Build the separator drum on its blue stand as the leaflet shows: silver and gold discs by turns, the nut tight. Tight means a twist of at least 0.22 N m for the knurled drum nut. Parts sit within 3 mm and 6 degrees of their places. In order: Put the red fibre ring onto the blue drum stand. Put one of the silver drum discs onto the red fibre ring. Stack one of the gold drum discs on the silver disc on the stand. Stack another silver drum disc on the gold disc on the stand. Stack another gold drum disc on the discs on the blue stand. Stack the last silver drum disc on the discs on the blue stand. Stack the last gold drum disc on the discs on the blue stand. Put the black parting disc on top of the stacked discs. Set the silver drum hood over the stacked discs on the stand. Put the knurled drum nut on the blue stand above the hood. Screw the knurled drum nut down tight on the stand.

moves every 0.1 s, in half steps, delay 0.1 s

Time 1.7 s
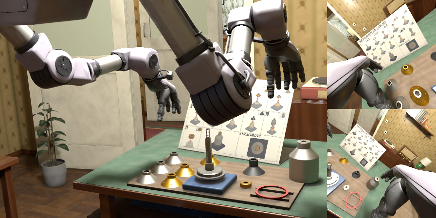C513 R570559557500600500548500588096t515488623i526605624m505606625r484606622l460602603e523542470 L498590637500600500452500412096t515512623i526395624m505394625r484394622l460398603e424536561

hold
R500494500 L500494500
R500484500e500484500 L500484500e500484500
R500472500e500470500 L500474500e500470500
R500472500e497468500 L501472502e500468500
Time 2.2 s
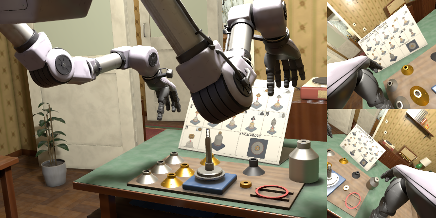C513 R570555557500600500548500588096t515488623i526605624m505606625r484606622l460602603e523539470 L498586637500600500452500412096t515512623i526395624m505394625r484394622l460398603e424533561

Re497484500 L500486500e500484500
hold
R500500500
hold
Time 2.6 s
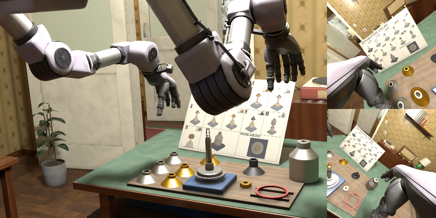C513 R570554557500600500548500588096t515488623i526605624m505606625r484606622l460602603e523537470 L498585637500600500452500412096t515512623i526395624m505394625r484394622l460398603e424531561

hold
hold
B506504506
B516511517
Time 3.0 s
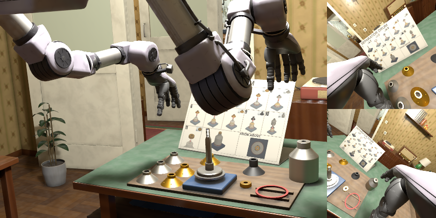C513 R570554557500600500548500588096t515488623i526605624m505606625r484606622l460602603e523537470 L498585637500600500452500412096t515512623i526395624m505394625r484394622l460398603e424531561

B528521530
B539529542
B546535549
B550538553
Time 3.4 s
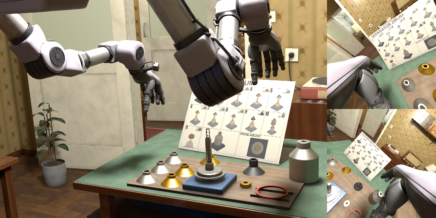C513 R561554585500600500540500592096t515488623i526605624m505606625r484606622l460602603e523537489 L482585658500600500461500408096t515512623i526395624m505394625r484394622l460398603e417531573

B549537552
B545534549
B538528541
B528521531
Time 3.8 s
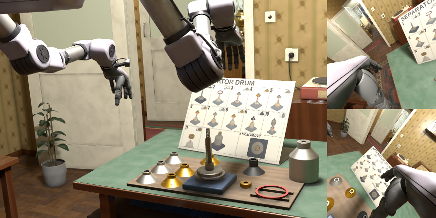C513 R542554629500600500526500597096t515488623i526605624m505606625r484606622l460602603e518537529 L453584689500600500475500403096t515512623i526395624m505394625r484394622l460398603e401531596

B515511516
hold
hold
hold
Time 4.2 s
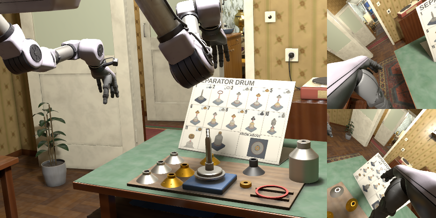C513 R535554640500600500522500598096t515488623i526605624m505606625r484606622l460602603e514537544 L444585696500600500479500402096t515512623i526395624m505394625r484394622l460398603e393531604

hold
hold
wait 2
Rm500493500r500499500
Rm500467494r502480500l502492504
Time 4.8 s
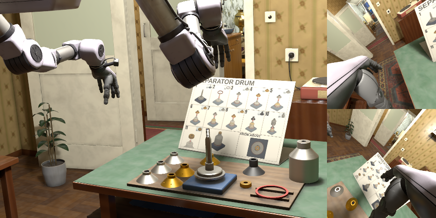C513 R535554640500600500522500598096t515488623i526605624m505606625r484606622l460602603e515537543 L444585696500600500479500402096t515512623i526395624m505394625r484394622l460398603e394531603

Rm500445473r504448487l508464505
Ri500499500m500451457r505439457l512440485
Rm500474462r502461448l510449457
Rr500488463l504476456
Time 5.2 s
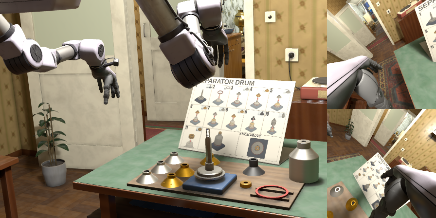C513 R535554640500600500522500598073t515488623i526604625m505547590r489543592l471548598e515537543 L444585696500600500479500402096t515512623i526395624m505394625r484394622l460398603e394531603

Rm500498493l500496475
Rm500500495r500500495l500501491
R500504497m500500496l500501496
R508518484500500503500
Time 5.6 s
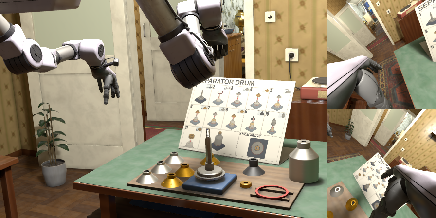C513 R535554640500600500522500598071t515488623i526604624m505543577r489540567l473537562e515537543 L444585696500600500479500402096t515512623i526395624m505394625r484394622l460398603e394531603

R517538465500502507500
R528560444500502510500
R532574432501502512500
R536584424501504512500
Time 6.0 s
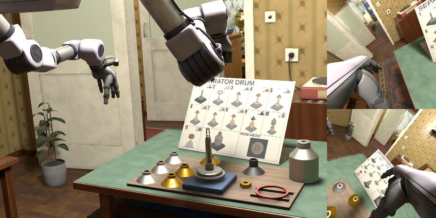C513 R538561634496600500522501597071t515488623i526604624m505543575r489540566l473538560e521534532 L444585696500600500479500402096t515512623i526395624m505394625r484394622l460398603e394531603

R536584424501504514500
R535582427501504514500
R537580426501504512500
R536584424501504512500
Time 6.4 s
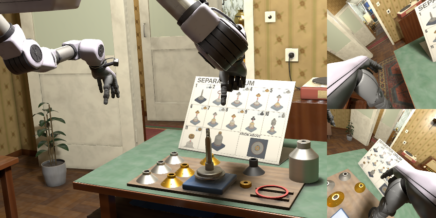C513 R545578618487599500525503597071t515488623i526604624m505543575r489540566l473538560e530522514 L444585696500600500479500402096t515512623i526395624m505394625r484394622l460398603e394531603

R536584424499502513500
R537582426501502514500
R537582426501504514500
R539584424499504513500
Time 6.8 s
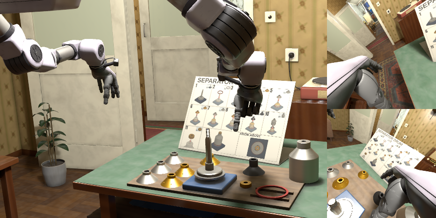C513 R553597600476597501526505596071t515488623i526604624m505543575r489540566l473538560e533515506 L444585696500600500479500402096t515512623i526395624m505394625r484394622l460398603e394531603

R538580427501504512500
R538576427501508512500
R539570429503514510500
R539564432507524510500
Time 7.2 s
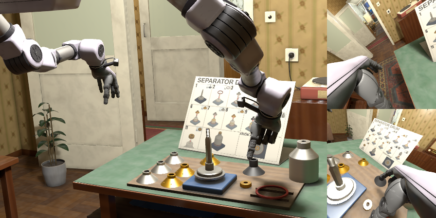C513 R559612587469595503529506595071t515488623i526604624m505543575r489540566l473538560e532517507 L444585696500600500479500402096t515512623i526395624m505394625r484394622l460398603e394531603

R539562432509532508500
R537554438510534507500
R534546445509532506500
R521530467505520504500
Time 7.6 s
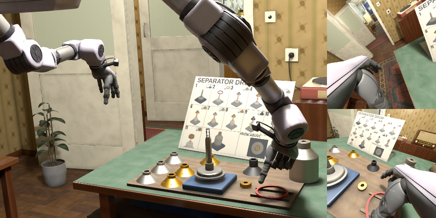C513 R568626572465592518551503586071t515488623i526604624m505543575r489540566l473538560e531521512 L444585696500600500479500402096t515512623i526395624m505394625r484394622l460398603e394531603

R506518488
hold
hold
hold
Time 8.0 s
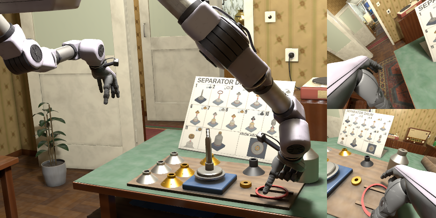C513 R569629569465591521555502583071t515488623i526604624m505543575r489540566l473538560e530522514 L444585696500600500479500402096t515512623i526395624m505394625r484394622l460398603e394531603

hold
hold
R502512499
R503522498
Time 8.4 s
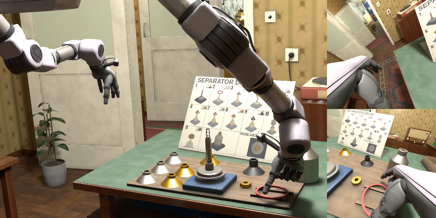C513 R570629569465591521555502583071t515488623i526604624m505543575r489540566l473538560e530522514 L444585696500600500479500402096t515512623i526395624m505394625r484394622l460398603e394531603

R500526500
R500524500t500502500i499494501
R500516500t500505501i499491501
R498508501t500505501i499492501
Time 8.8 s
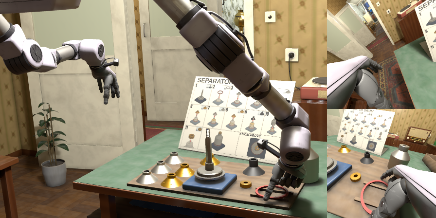C513 R570634569465591521555502583066t515490623i525598625m505543575r489540566l473538560e529526524 L444585696500600500479500402096t515512623i526395624m505394625r484394622l460398603e394531603

R500502500500498500500t500506501i500494500
Rt500505501i500497500
R500500500500498500500t500510502i499492501m500500498r500500499l500500499
R501496502499496498500t500515503i499486502m500500497r500500497l500500497
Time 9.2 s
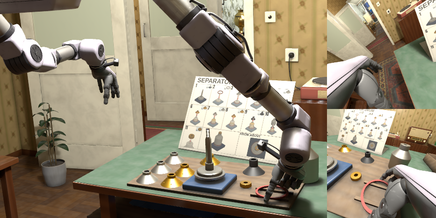C513 R569635569464591521554502584061t515493624i525596625m505543574r489540566l473538560e529527526 L444585696500600500479500402096t515512623i526395624m505394625r484394622l460398603e394531603

R500480510500498500500t500517503i499484502m500500497
R493460525501500502500t501516502i499483501m500500497r500500497l500500497
R480440544501500504500t502516502m500500497r500500497
R472432563502500506500m500500497r500500497l500500498
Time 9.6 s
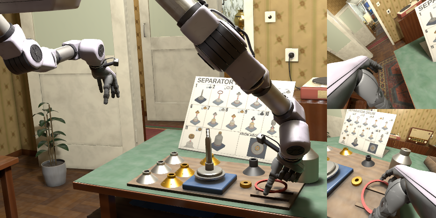C513 R569629572464591520553503584060t514494624i525595626m505543570r489540562l473538556e529524518 L444585696500600500479500402096t515512623i526395624m505394625r484394622l460398603e394531603

R469428575503500508500m500500497r500500497l500500498
R468426578504502509500
R467424577504502509500t503517502i499485501m500500497r500501497l500501498
R465426571503502508500
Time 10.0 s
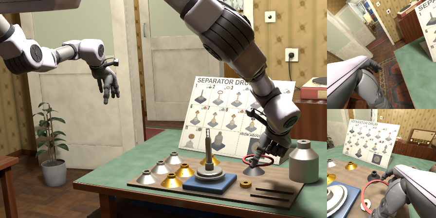C513 R562612589459588522554504584060t514494624i525595626m505544566r489540558l473538554e532517507 L444585696500600500479500402096t515512623i526395624m505394625r484394622l460398603e394531603

R456424562502500506500m500500497l500501498
R445424550501496504500m500501498r500501499
R433422534497490500500
R423426517494486495500t501516502m500501499r500501499l500501499
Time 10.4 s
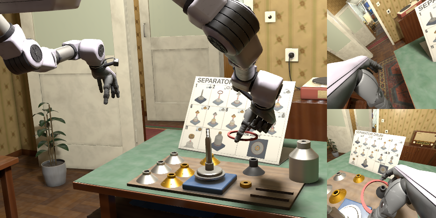C513 R553598600456587521552505585060t515494624i525595626m505544564r488542557l473539552e534514504 L444585696500600500479500402096t515512623i526395624m505394625r484394622l460398603e394531603

R414438498492484493500
R408452486492486493500
R415484473500494493500
R429510465507502492500
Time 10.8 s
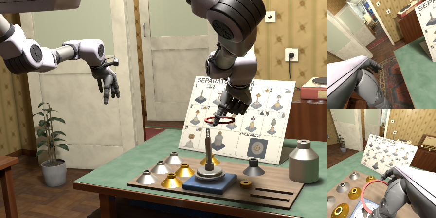C513 R534586598460591513543506590061t514494624i525595626m505545563r488542556l472540551e533507496 L444585696500600500479500402096t515512623i526395624m505394625r484394622l460398603e394531603

R457522472508504494500
R484514489
R500506500
hold
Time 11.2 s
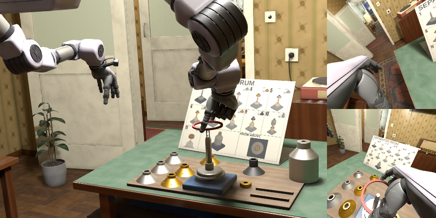C513 R528589595463591517545502589061t514494624i525595626m505545563r488542556l472540551e525512490 L444585696500600500479500402096t515512623i526395624m505394625r484394622l460398603e394531603

hold
hold
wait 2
R502500499
hold
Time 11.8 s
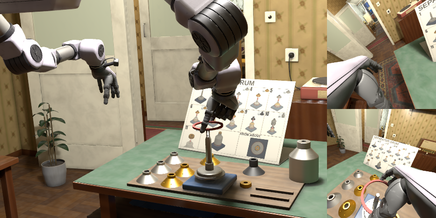C513 R528589595463591517545502589061t514494624i525595626m505545563r488542556l472540551e525512490 L444585696500600500479500402096t515512623i526395624m505394625r484394622l460398603e394531603

R502500499
hold
hold
R500538500498500501500t503516502i498484501r500501500
R501578502
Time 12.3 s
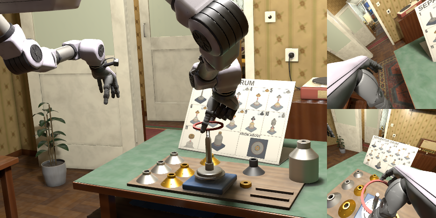C513 R528590595463591517545502589061t514494624i525595626m505545563r488542556l472540551e525512490 L444585696500600500479500402096t515512623i526395624m505394625r484394622l460398603e394531603

R495606504498500501500
R498612501
R500606500
R500588500
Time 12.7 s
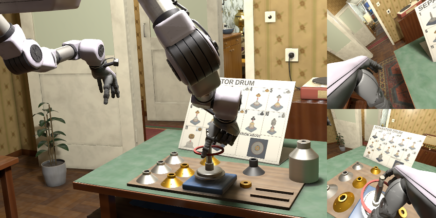C513 R528612595462591516545503589061t516494624i525595626m505545563r488543556l472540551e512527497 L444585696500600500479500402096t515512623i526395624m505394625r484394622l460398603e394531603

R500556500
R500526500
hold
R502502499
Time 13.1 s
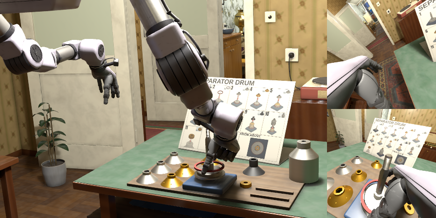C513 R528622595463591516545503589061t516494624i525595626m505545563r488543556l472540551e506534503 L444585696500600500479500402096t515512623i526395624m505394625r484394622l460398603e394531603

hold
Rt500516502
hold
R500506500502500499500
R500514500503500498500
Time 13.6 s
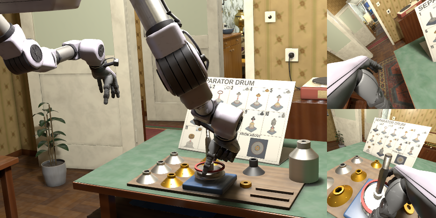C513 R528622595463591516545503589061t514494624i525595626m505545563r488543556l472540551e506534503 L444585696500600500479500402096t515512623i526395624m505394625r484394622l460398603e394531603

R499518498
R500518500
R500514500
R500512500t503516502
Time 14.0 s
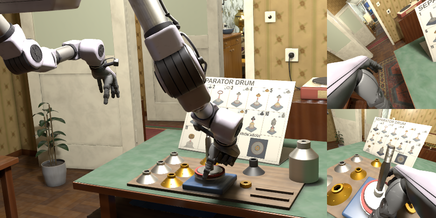C513 R528626595464592517545501589061t514494624i525595626m505545563r488543556l472540551e505535505 L444585696500600500479500402096t515512623i526395624m505394625r484394622l460398603e394531603

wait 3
Rt501512502i499488501
R500500500t500504501i499496501
R500500500500498500500t500499500i500501500
hold
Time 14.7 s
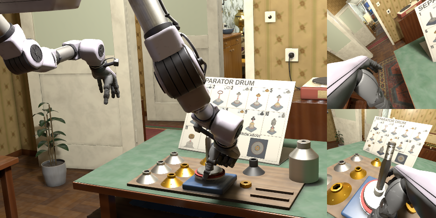C513 R528626595464592517545501589062t515493624i525596626m505545563r488543556l472540551e505535505 L444585696500600500479500402096t515512623i526395624m505394625r484394622l460398603e394531603

R500498500500500500500
R499496498500502500500t500499500i500501500
R499486498t500498499i500503500
R500476500t500495499i501508499m500499503r500499503l500499502
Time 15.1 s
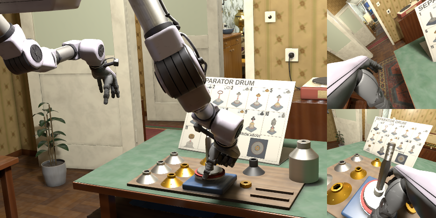C513 R528626595464592517545501589065t515491624i525597626m505545563r488543556l472540551e505535504 L444585696500600500479500402096t515512623i526395624m505394625r484394622l460398603e394531603

R502458499t500496499m500500506r500498506l500498505
R502440499t500506501i500496500m500499511r500497510l501498508
R506422498500496500500t500512502i499490501
R513410498500490500500t500514501i499488500
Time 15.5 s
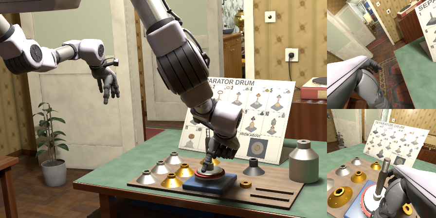C513 R528618594464592517545501589069t515489623i526602625m505544570r489541562l473538556e508532500 L444585696500600500479500402096t515512623i526395624m505394625r484394622l460398603e394531603

R519398496500484500500t500512500i499490500
R516390498500482500500t500511500i499490500
R490394507500478500500t500510500i499490500
R461406518498476501500t500510500i499490500
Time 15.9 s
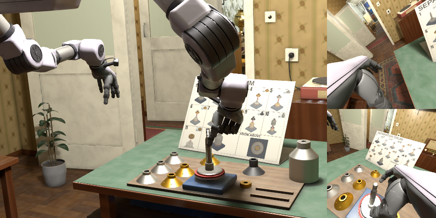C513 R531598594463592513537501593044t515506624i524587626m505543574r489540566l473538559e524516494 L444585696500600500479500402096t515512623i526395624m505394625r484394622l460398603e394531603

R428444531498476501500t500511500i499490500
R406484537500478500500t500501500i500498500r500500499
R394520541500480500500t500505499i499493499m500500498r500500498l500500499
R402542540500480500500t500498500i500497500m500500499r500500499l500500501
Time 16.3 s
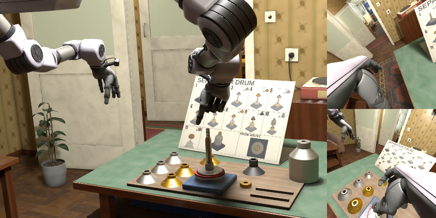C513 R519585599462592506521502598028t515517625i523576626m505543574r489540566l473538559e527514495 L445585696500600500479500402096t515512623i526395624m505394625r484394622l460398603e394531603

R413560537500480500500t500502500i500497500m500500501r500500501l500500501
R418576533499480498500i500499500m500500501r500500501
R425586530499480498500t500508499i499493499m500500499r500500499l500500498
R430590529499480498500t500502500i500500501m500501500r500501500l500500499
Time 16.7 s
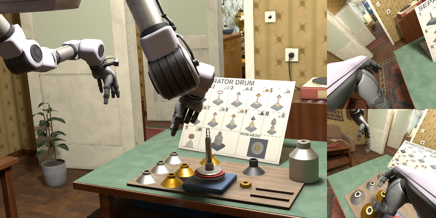C513 R498599607462593500506502600024t515518624i523572625m505543574r489540566l473538560e493541508 L444585696500600500479500402096t515512623i526395624m505394625r484394622l460398603e394531603

R431590528499482498500i500502500m500500501r500500501
R433586527499482498500m500500501r500500501l500500501
R439576522500484500500
R451562518500486500500
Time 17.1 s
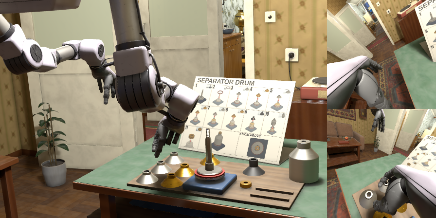C513 R485615612463593495494503600022t515520624i523572625m505544575r489540566l473537559e480546518 L444585696500600500479500402096t515512623i526395624m505394625r484394622l460398603e394531603

R473542510
R491522504
hold
R502502499
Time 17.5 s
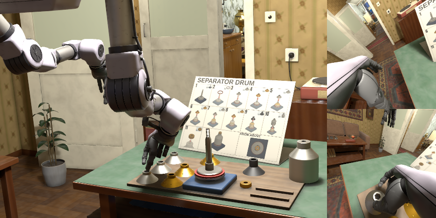C513 R479625615463593493487503599023t515520624i523572625m505544575r489540566l473538560e475548526 L444585696500600500479500402096t515512623i526395624m505394625r484394622l460398603e394531603

hold
hold
R500510500
R500520500
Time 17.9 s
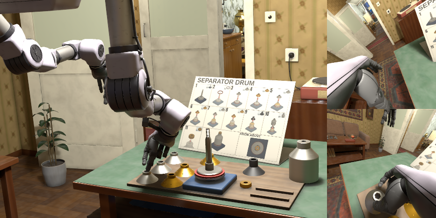C513 R479625615463593493488503599023t515520624i523572625m505544575r489540566l473538560e475548526 L444585696500600500479500402096t515512623i526395624m505394625r484394622l460398603e394531603

R500524500
R501522502t500502500i500499500
R500516500t500506500i500496500
R500508500
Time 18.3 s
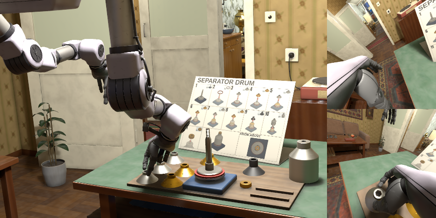C513 R479630615463593493488503599022t515521624i523572625m505544575r489540566l473538560e476548528 L444585696500600500479500402096t515512623i526395624m505394625r484394622l460398603e394531603

Rt500505500i500496500
R500500500500498500500t500504500i500496500
R500500500500496500500t500504500i500496500
Rt500504500i500496500
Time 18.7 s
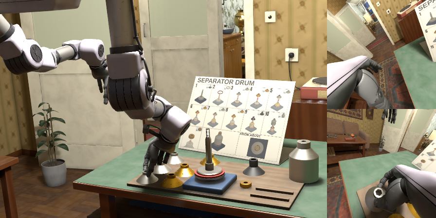C513 R479630615463593493487503599013t515527624i522567625m505544575r489540566l473538560e476548528 L444585696500600500479500402096t515512623i526395624m505394625r484394622l460398603e394531603

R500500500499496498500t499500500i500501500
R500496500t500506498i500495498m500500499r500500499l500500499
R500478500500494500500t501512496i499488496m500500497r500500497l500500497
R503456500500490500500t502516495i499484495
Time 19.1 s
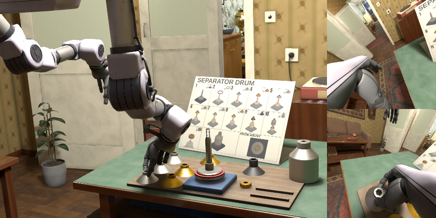C513 R479630615464593491484503599010t515530624i522565625m505544574r489540566l473538559e476548528 L444585696500600500479500402096t515512623i526395624m505394625r484394622l460398603e394531603

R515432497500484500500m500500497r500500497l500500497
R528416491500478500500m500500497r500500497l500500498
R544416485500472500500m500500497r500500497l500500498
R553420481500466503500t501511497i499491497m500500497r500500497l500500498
